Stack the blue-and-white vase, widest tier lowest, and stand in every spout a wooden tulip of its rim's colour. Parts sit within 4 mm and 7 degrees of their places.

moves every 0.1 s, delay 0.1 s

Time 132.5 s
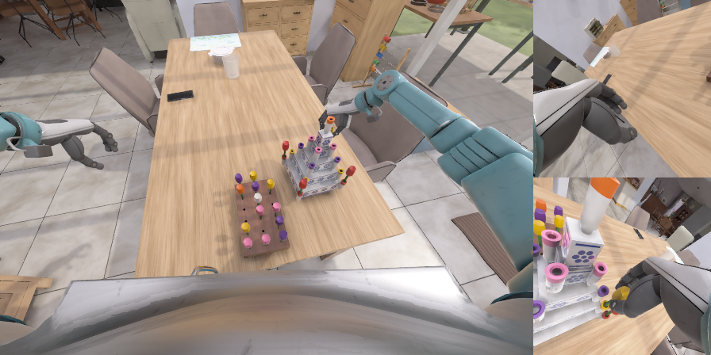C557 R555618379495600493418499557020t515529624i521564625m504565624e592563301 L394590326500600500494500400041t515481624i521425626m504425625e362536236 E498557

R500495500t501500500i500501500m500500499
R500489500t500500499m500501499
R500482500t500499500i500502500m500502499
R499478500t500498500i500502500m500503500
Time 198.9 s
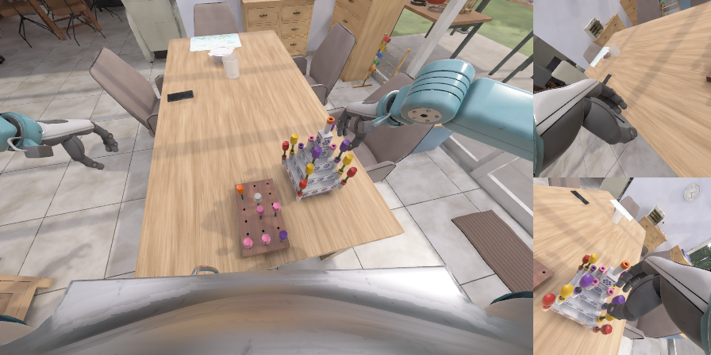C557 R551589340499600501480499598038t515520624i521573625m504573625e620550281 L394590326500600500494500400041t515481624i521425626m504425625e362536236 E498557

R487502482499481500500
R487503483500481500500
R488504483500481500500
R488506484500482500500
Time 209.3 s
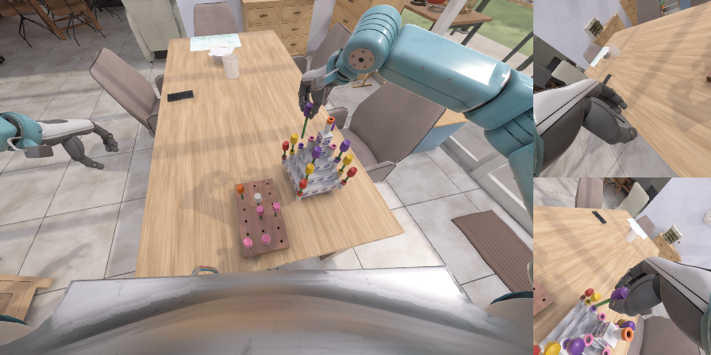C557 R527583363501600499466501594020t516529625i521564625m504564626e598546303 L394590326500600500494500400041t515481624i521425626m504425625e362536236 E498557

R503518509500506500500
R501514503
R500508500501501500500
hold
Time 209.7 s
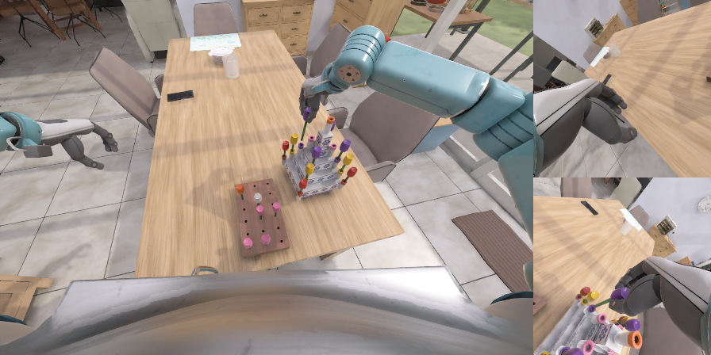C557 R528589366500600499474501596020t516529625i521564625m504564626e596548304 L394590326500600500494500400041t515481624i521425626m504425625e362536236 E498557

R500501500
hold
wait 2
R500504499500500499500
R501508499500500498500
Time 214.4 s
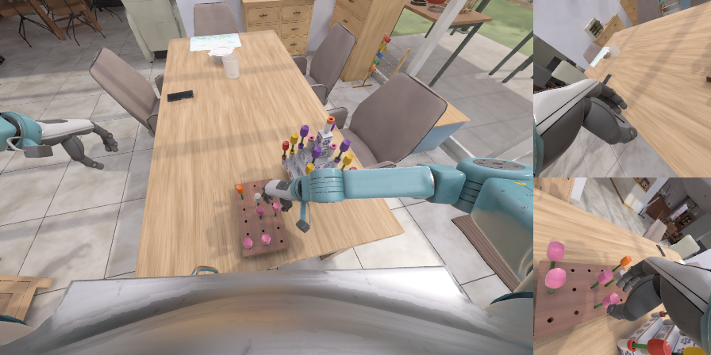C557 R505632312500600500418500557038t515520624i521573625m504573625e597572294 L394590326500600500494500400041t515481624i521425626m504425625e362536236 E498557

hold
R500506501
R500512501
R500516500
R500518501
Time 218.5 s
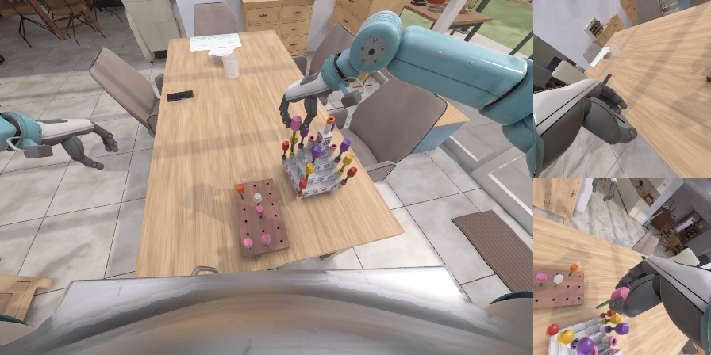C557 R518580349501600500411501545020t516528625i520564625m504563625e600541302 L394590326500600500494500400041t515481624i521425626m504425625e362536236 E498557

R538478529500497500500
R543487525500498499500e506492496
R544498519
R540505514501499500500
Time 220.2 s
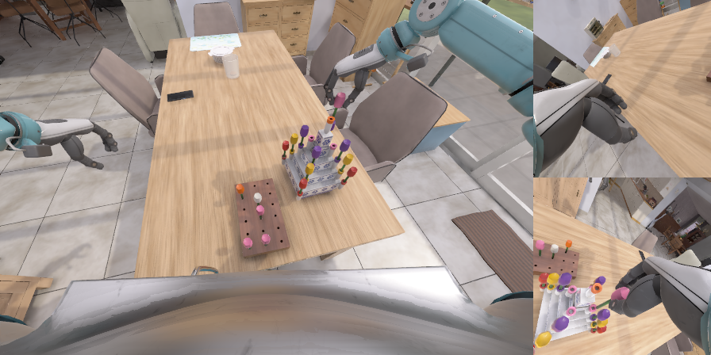C557 R548578366500600498408501539020t516528625i520564625m504563625e605541299 L394590326500600500494500400041t515481624i521425626m504425625e362536236 E498557

R499509500498500501500
R500511500
R500513500
R500517500
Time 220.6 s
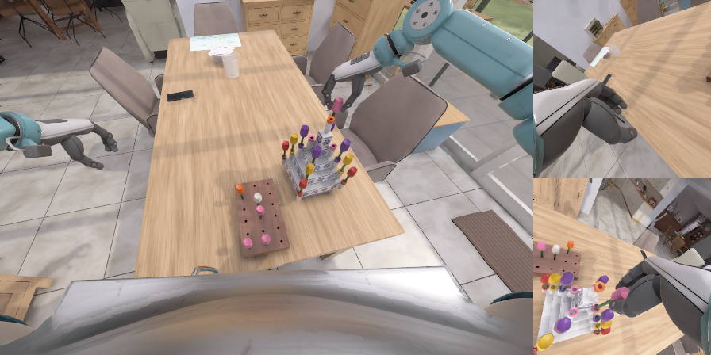C557 R548582366499600496408501539020t516528625i520564625m504563625e604543299 L394590326500600500494500400041t515481624i521425626m504425625e362536236 E498557

R500521500
R500521500
R500518500e500505499
R500512500e500502499
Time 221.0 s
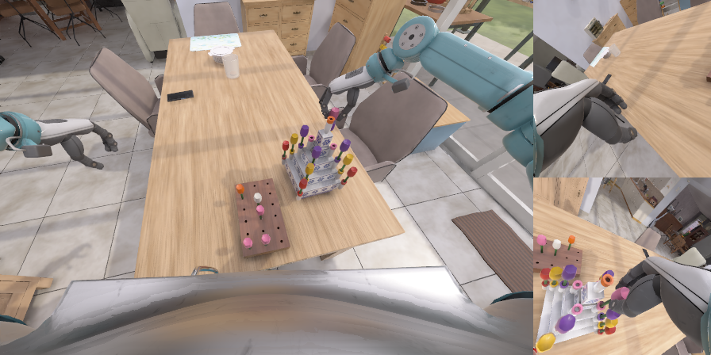C557 R548590366499600496408501539020t516528625i520564625m504563625e604547298 L394590326500600500494500400041t515481624i521425626m504425625e362536236 E498557

R500507500
hold
hold
hold
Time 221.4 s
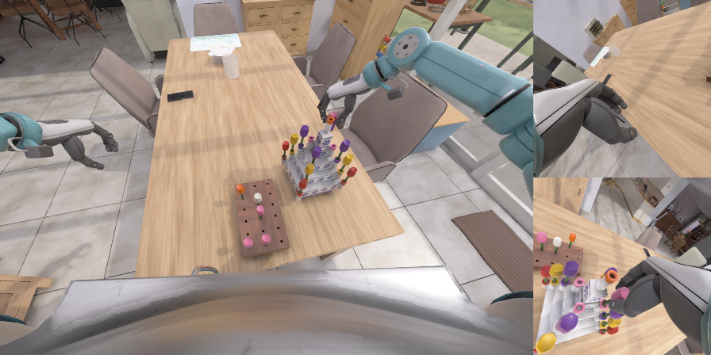C557 R548593366499600496408501539020t516528625i520564625m504563625e604548298 L394590326500600500494500400041t515481624i521425626m504425625e362536236 E498557

hold
Rt499502500i501500500m500500501
R500499500t500501500i501500500m500500501
R500494500t500499500i500501500m500500499
R500489500i499501500m500501499
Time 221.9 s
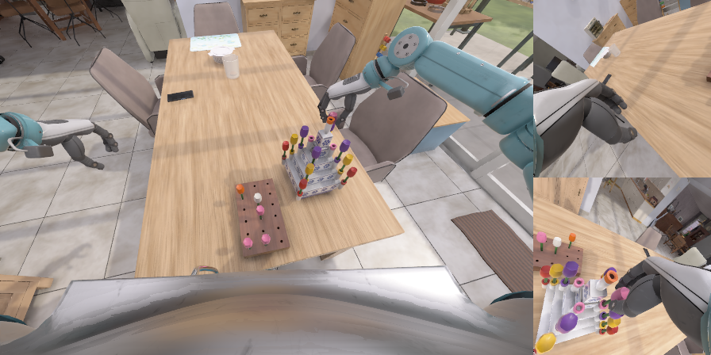C557 R548593366499600496408501539023t516527625i521565626m504565626e604548298 L394590326500600500494500400041t515481624i521425626m504425625e362536236 E498557

R500482500t500499500i499502500m500502499
R500478499t500498500i499502500m500503500
R497478494t500494500i500506500m500505500
R494482487i501507500m500507501
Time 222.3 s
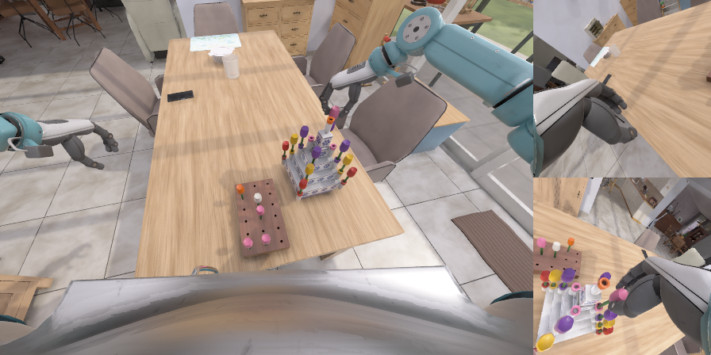C557 R547585366499600496408501539026t516525625i520567626m504567625e604545299 L394590326500600500494500400041t515481624i521425626m504425625e362536236 E498557

R487487477
R480493468t499498499m500503500
R473502463e511499490
R469511462e508499493
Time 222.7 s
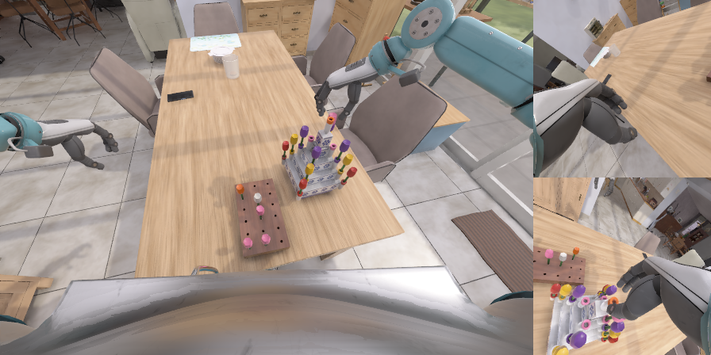C557 R541580355499600497408501540038t516520624i521573626m504573625e608543296 L394590326500600500494500400041t515481624i521425626m504425625e362536236 E498557

R466518464500500500500
R466523467
R466526470501500500500
R466529471
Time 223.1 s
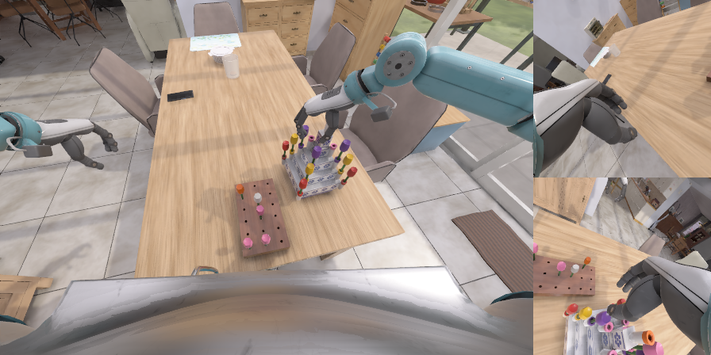C557 R526588340500600497408501540038t515520624i521573626m504573625e609544294 L394590326500600500494500400041t515481624i521425626m504425625e362536236 E498557

R466531472
R467532474
R468533474501500500500
R468534474
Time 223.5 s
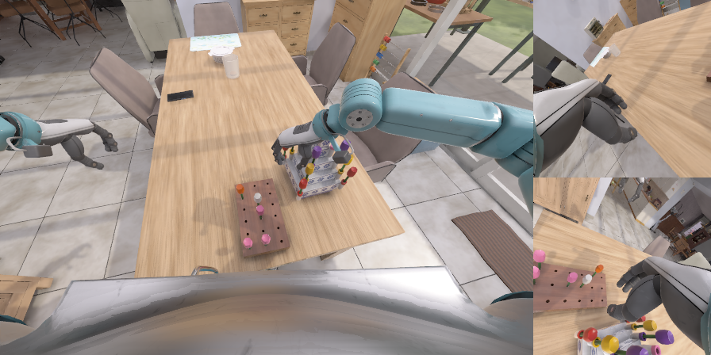C557 R512602328500600498408501540038t515520624i521573626m504573625e604551298 L394590326500600500494500400041t515481624i521425626m504425625e362536236 E498557

R469535474
R470535475501500500500
R473534476
R477532478
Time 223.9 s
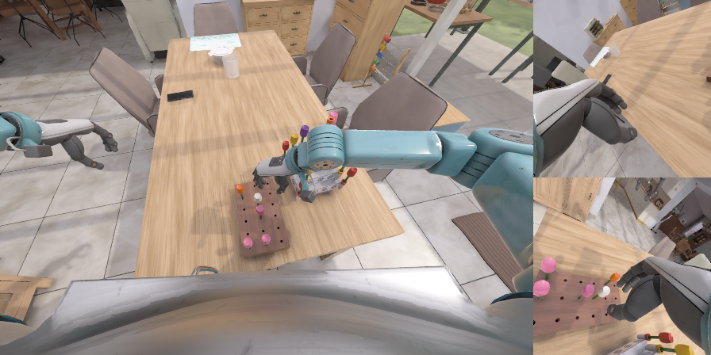C557 R499617317501600499408501540038t515520624i521573626m504573625e594562301 L394590326500600500494500400041t515481624i521425626m504425625e362536236 E498557

R484529483
R489525487
R494519493
R498513497e497504498
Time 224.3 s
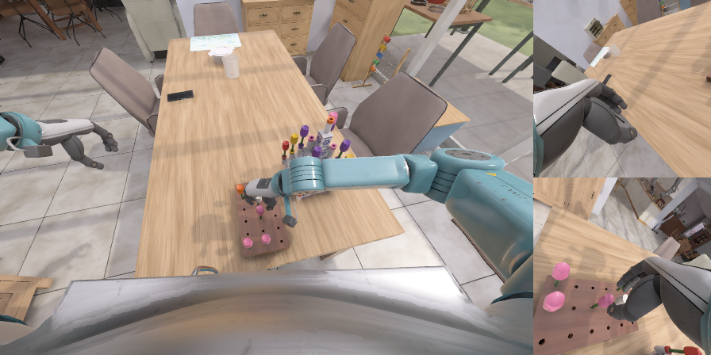C557 R492629310500600499408501540038t515520624i521573626m504573625e587572300 L394590326500600500494500400041t515481624i521425626m504425625e362536236 E498557

R500507500
R500503501
hold
hold
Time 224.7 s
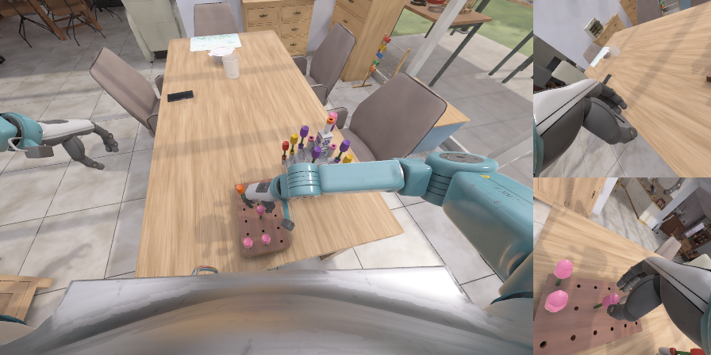C557 R492632310500600499408501540038t515520624i521573626m504573625e586574299 L394590326500600500494500400041t515481624i521425626m504425625e362536236 E498557

hold
R501505500501500500500
R501511499
R501516499
R500518500
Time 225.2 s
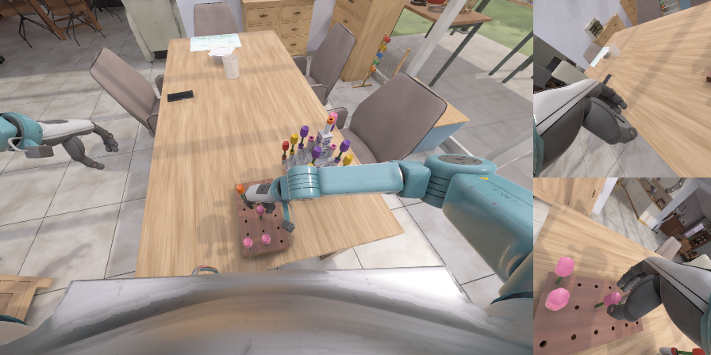C557 R492634310500600500408500540038t515520624i521573626m504573625e586575298 L394590326500600500494500400041t515481624i521425626m504425625e362536236 E498557

R500515500
R499510500
R500505500
hold
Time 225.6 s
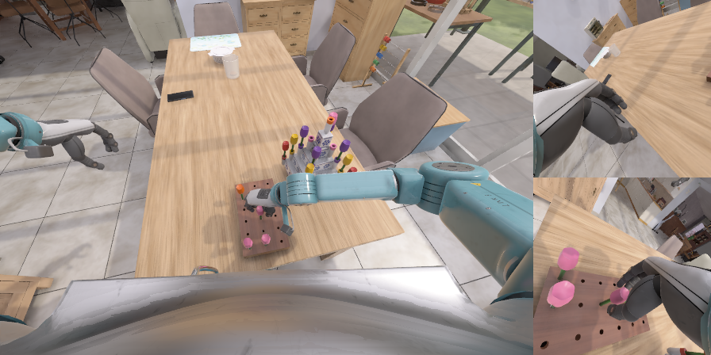C557 R492641310500600500408500540038t515520624i521573626m504573625e586578297 L394590326500600500494500400041t515481624i521425626m504425625e362536236 E498557

R500500500
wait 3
Rt501510501i500490500m500491501
hold
Rt501509500m500492500
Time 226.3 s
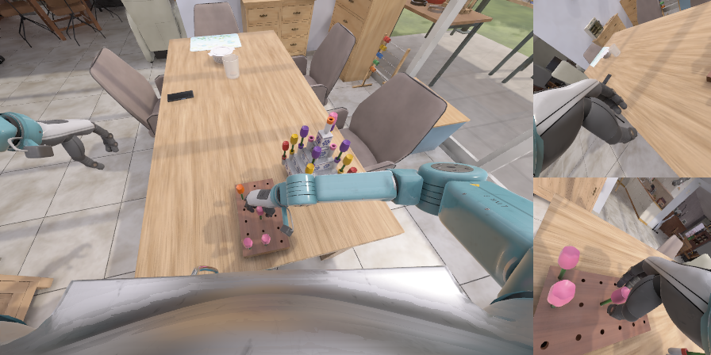C557 R492641310500600500408500540035t515521624i521572626m504572625e586578297 L394590326500600500494500400041t515481624i521425626m504425625e362536236 E498557

hold
Rt500505499i500497499m500497498
Rt501507499i500496499m500495498
Rt501509498i500495498m501494497
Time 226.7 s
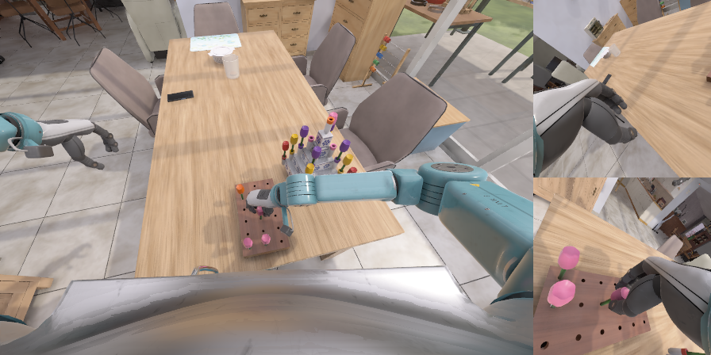C557 R492641310500600500408500540022t516528625i521565626m504565626e586578297 L394590326500600500494500400041t515481624i521425626m504425625e362536236 E498557

Rt501511497i500494498m501494498
Rt500513497m501493498
Rt500515496i500494498
hold
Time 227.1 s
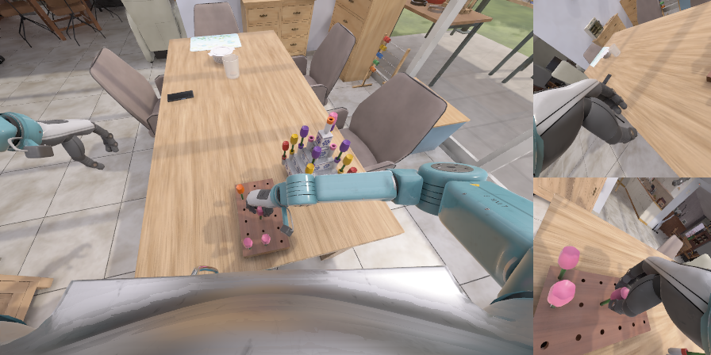C557 R492641310500600500408500540020t517528625i522564625m505564625e586578297 L394590326500600500494500400041t515481624i521425626m504425625e362536236 E498557

hold
R500495500
R500488500
R500480500
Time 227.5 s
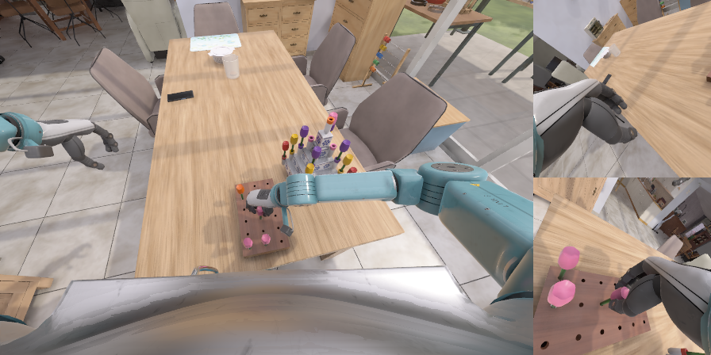C557 R492640309500600500408500540020t516529625i522564625m505564626e586578297 L394590326500600500494500400041t515481624i521425626m504425625e362536236 E498557

R500475500
R501473502
R503473504
R506469508e508478509
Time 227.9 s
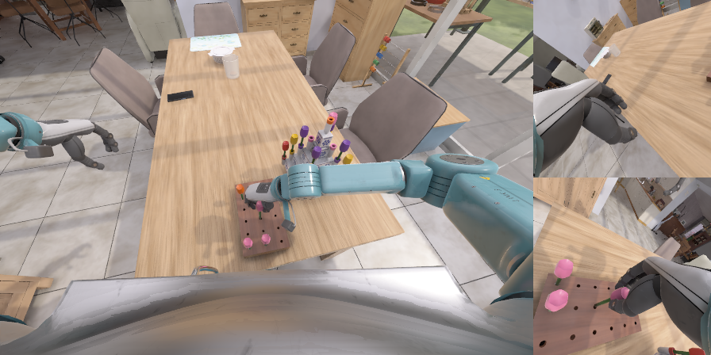C557 R492630310500600500408500540020t516529625i522564625m505564626e587574299 L394590326500600500494500400041t515481624i521425626m504425625e362536236 E498557

R510464512
R514459516
R516456518
R518455519
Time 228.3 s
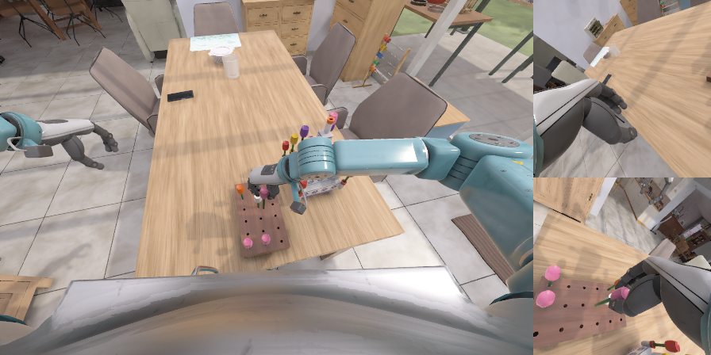C557 R496615315500600500408500540020t516529625i522564625m505564626e591563302 L394590326500600500494500400041t515481624i521425626m504425625e362536236 E498557

R520456519
R522457519
R524458519
R526460520
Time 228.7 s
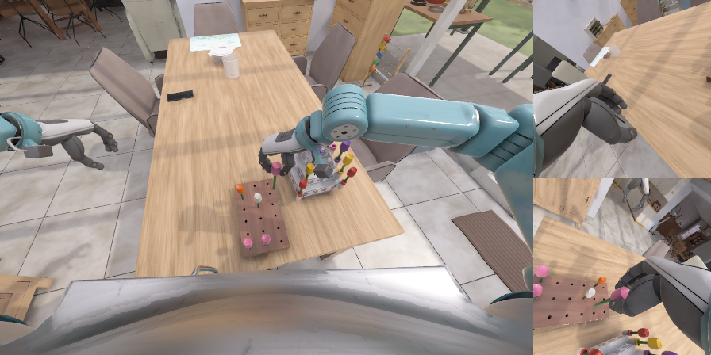C557 R505596323500600500408500540020t516529625i522564625m505564626e599551301 L394590326500600500494500400041t515481624i521425626m504425625e362536236 E498557

R528462521e516476491
R530464522
R532467523
R535474525
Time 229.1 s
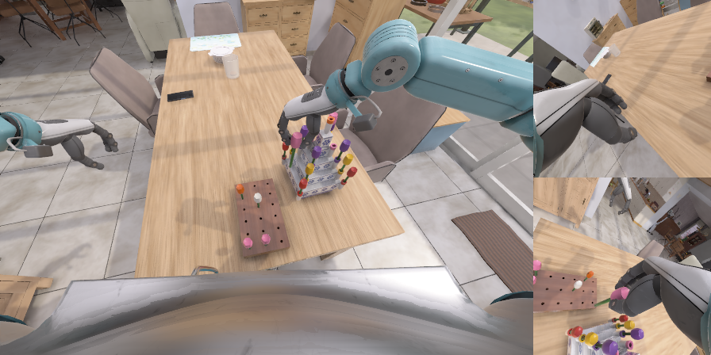C557 R517579332500600500408500540020t516529625i522564625m505564626e606541298 L394590326500600500494500400041t515481624i521425626m504425625e362536236 E498557

R537481527499500499500
R534491527
R529501525
R521510520
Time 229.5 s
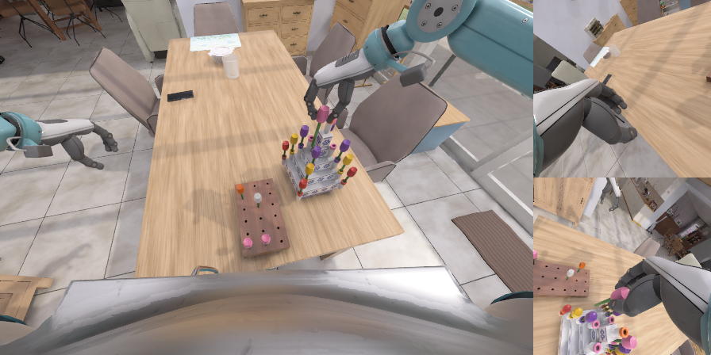C557 R532570343501600499408501539020t516529625i522564625m505564626e610538294 L394590326500600500494500400041t515481624i521425626m504425625e362536236 E498557

R513515513
R506515507
R502512502
R500508500
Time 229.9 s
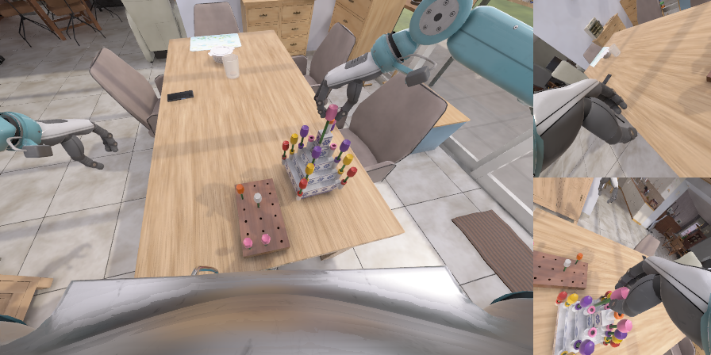C557 R538575349501600499408501540020t516529625i522564625m505564626e611541293 L394590326500600500494500400041t515481624i521425626m504425625e362536236 E498557

hold
hold
hold
R500504499501500499500
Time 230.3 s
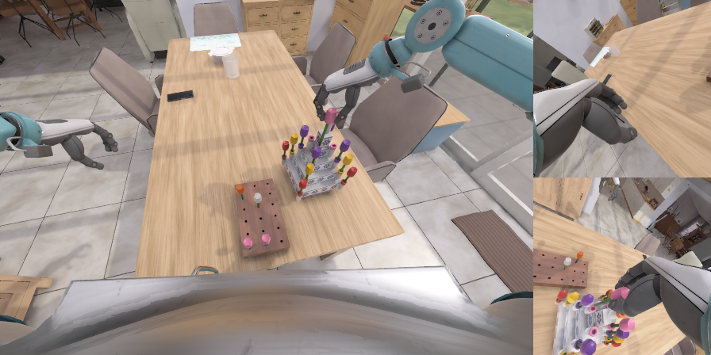C557 R538577349501600499408501540020t516529625i522564625m505564626e611542293 L394590326500600500494500400041t515481624i521425626m504425625e362536236 E498557

R501508499502500498500
R501512500502500498500
R501515500
R500520500e502505497
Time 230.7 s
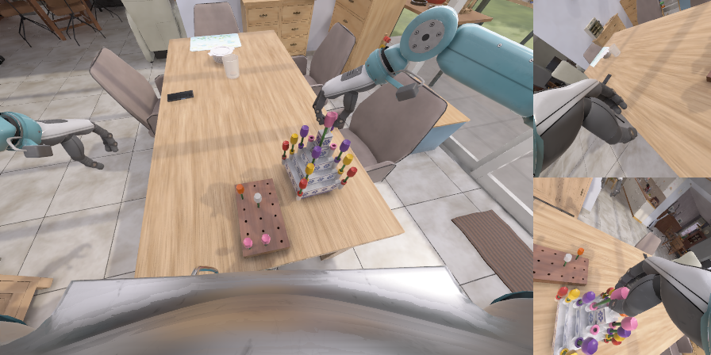C557 R539581349503600502408502540020t516529625i522564625m505564626e611543293 L394590326500600500494500400041t515481624i521425626m504425625e362536236 E498557

R500523500e501505498
R500522500
R500519500
R500513500
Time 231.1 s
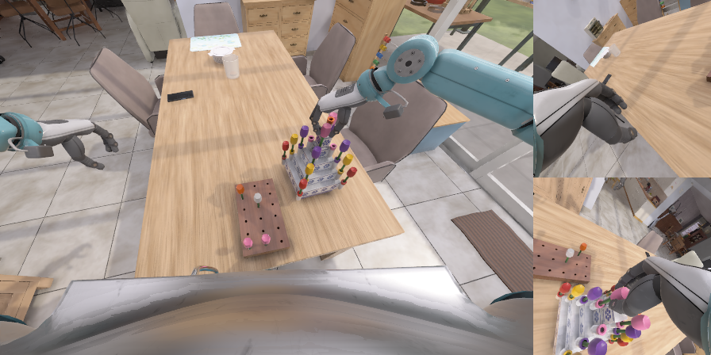C557 R539591349503600502408502540020t516529625i522564625m505564626e612546292 L394590326500600500494500400041t515481624i521425626m504425625e362536236 E498557

R500507500
R500503500
hold
hold
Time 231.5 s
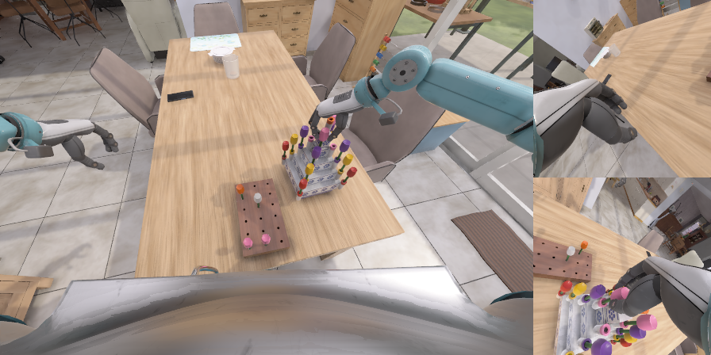C557 R539594349503600502408502540020t516529625i522564625m505564626e612547292 L394590326500600500494500400041t515481624i521425626m504425625e362536236 E498557

hold
Rt498502500i499500501m499500500
R500499500t499501500i499500500m500499500
R500494500t501500500i500500499m501500500
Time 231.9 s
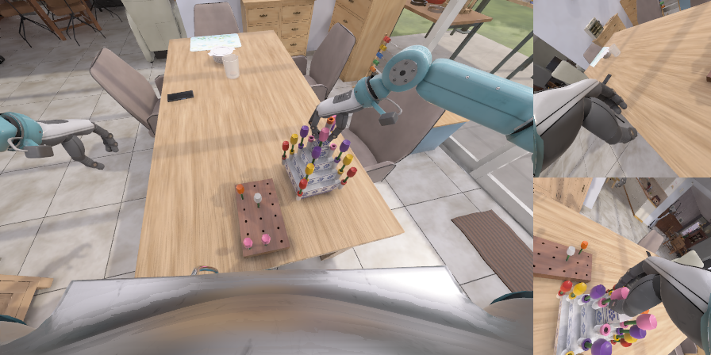C557 R539594349503600502408502540022t516528625i522565626m504565626e612547292 L394590326500600500494500400041t515481624i521425626m504425625e362536236 E498557

R500488500t501500499i501500499m501500499
R500482500t501499500i501501500m500501500
R500479499t500498500i500502501m500502500
R498481495500498500500t500496500i500504500m500504500
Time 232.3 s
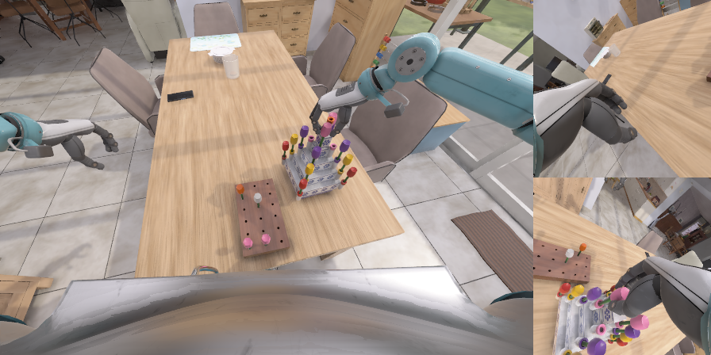C557 R539588349503600502408502540024t516526625i522566625m505566626e612546292 L394590326500600500494500400041t515481624i521425626m504425625e362536236 E498557

R494487489500496500500t499493500i500507500m500508500
R488495479500494500500t499495500i499506500
R483502471499491500500
R478510465499488500500t499499499
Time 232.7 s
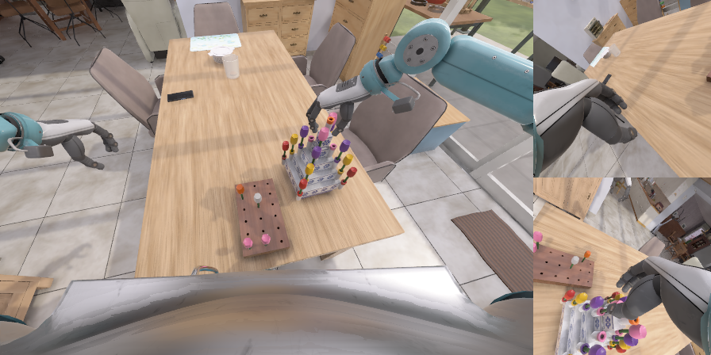C557 R535583342503600502406502533037t516520625i522572625m505573626e612544291 L394590326500600500494500400041t515481624i521425626m504425625e362536236 E498557

R473516461499485501500m499500499e496506503
R472520463499483501500e493508506
R472523466499482500500e489511509
R473524469499481500500
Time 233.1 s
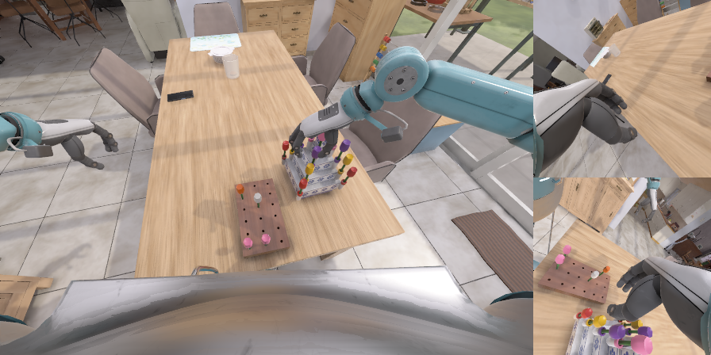C557 R524590327502600502401502511038t515520624i521573625m504573625e611546292 L394590326500600500494500400041t515481624i521425626m504425625e362536236 E498557

R474523472500481501500
R474524474499482501500
R474525476499482500500
R473525477499482500500
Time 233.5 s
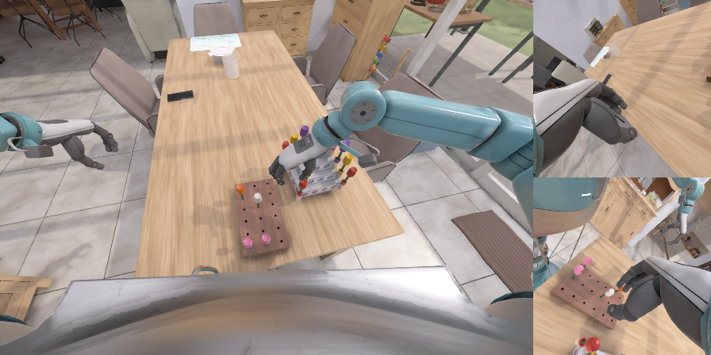C557 R512601315501600502402502483038t515520624i521573625m504573625e604553297 L394590326500600500494500400041t515481624i521425626m504425625e362536236 E498557

R473525476499482500500
R473525475500482501500
R472525475500482501500
R470526472499482500500e465515511
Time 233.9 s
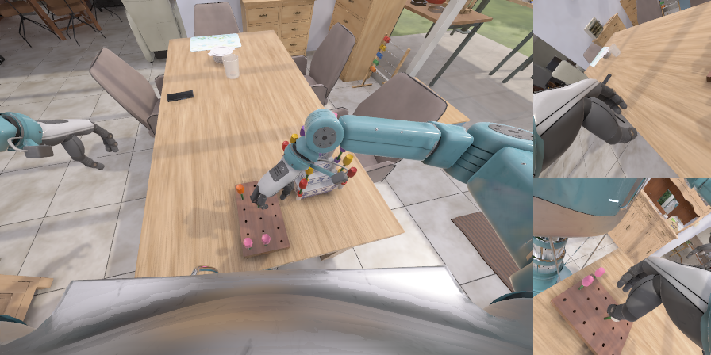C557 R501612304501600501410501457038t515520624i521573625m504573625e592561303 L394590326500600500494500400041t515481624i521425626m504425625e362536236 E498557

R469526470499482500500
R471524469500484500500
R475522469500487501500
R483520474500490501500
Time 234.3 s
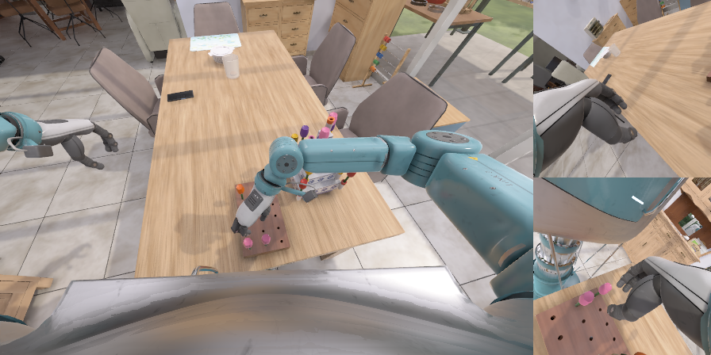C557 R488623291501600500424501435038t515520624i521573625m504573625e577568306 L394590326500600500494500400041t515481624i521425626m504425625e362536236 E498557

R489519482500493500500
R494516490500496500500
R498513496
R500507499
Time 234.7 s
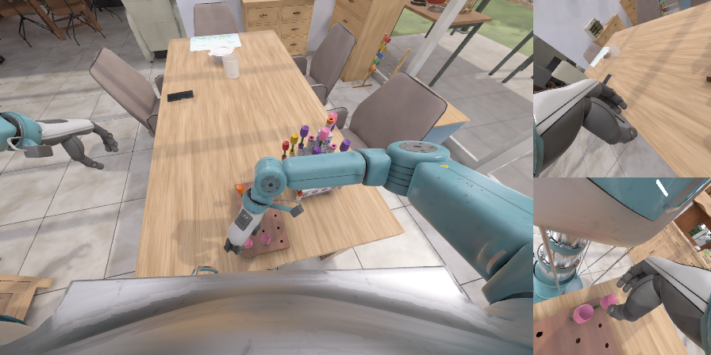C557 R484630284501600500430501429038t515520624i521573625m504573625e569573305 L394590326500600500494500400041t515481624i521425626m504425625e362536236 E498557

R501503500
hold
hold
hold
R500505500
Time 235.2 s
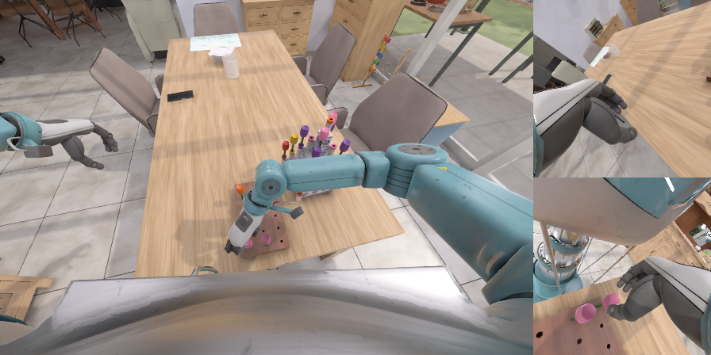C557 R484632284500600500430501429038t515520624i521573625m504573625e569574305 L394590326500600500494500400041t515481624i521425626m504425625e362536236 E498557

R500511500
R499516500
R500518500
R500516501500500501500
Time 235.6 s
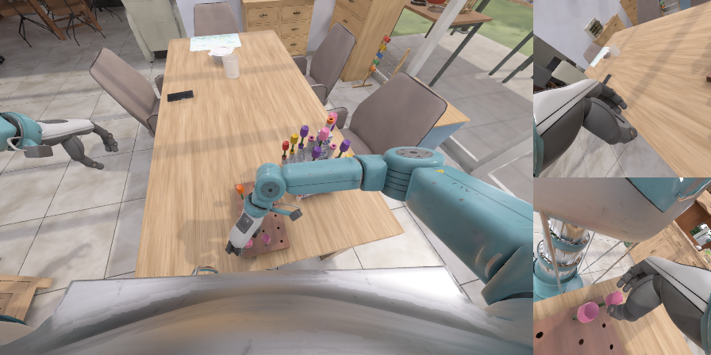C557 R484636284500600500430500429038t515520624i521573625m504573625e568576303 L394590326500600500494500400041t515481624i521425626m504425625e362536236 E498557

R500510500
R500505500500500500500
hold
R500500500
